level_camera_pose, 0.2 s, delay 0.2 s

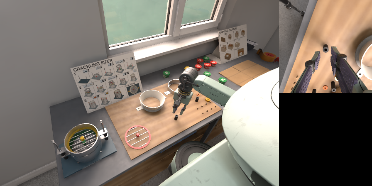R 230 643 532, 0 100 0, -82 0 57, 27. Base. Camera 736, 0 69 73, 100 0 0
R558661383500600500418500557027 B500500500

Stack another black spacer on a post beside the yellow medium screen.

R557663383500600500418500557027
